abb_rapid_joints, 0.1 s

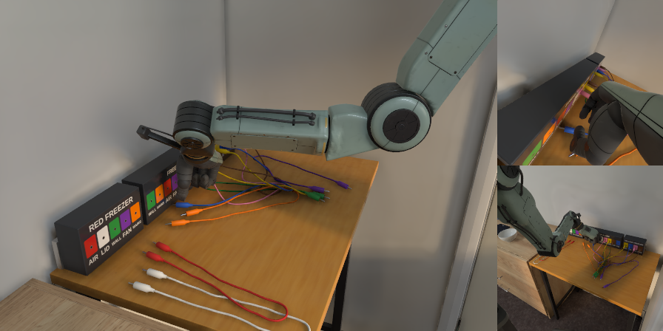R joints -25 22 71 -40 -87 107, 666 121 35, 27 6 -96, 24 -97 1, 7, tips 22 38 128, 24 75 130, 8 53 89, -13 48 80. Torso joints 721. Camera 130 798 494, 44 -80 -41, -88 -48 0
MoveAbsJ [-25.1,21.5,71.2,-39.9,-86.7,106.8], vmax, fine, tool0;
g_MoveTo 7.2;
Set_thumb [21.8,37.5,128.2];
Set_index [23.8,75.1,130.4];
Set_middle [8.1,52.6,89.5];
Set_ring [-13.3,48.0,79.6];
Set_torso [720.7];

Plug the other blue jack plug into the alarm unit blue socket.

MoveAbsJ [-24.8,21.7,68.7,-39.3,-83.6,106.7], vmax, fine, tool0;
Set_thumb [21.9,37.5,128.2];
Set_index [23.6,74.7,129.9];
Set_middle [8.1,52.7,89.5];
Set_ring [-13.3,48.5,79.2];
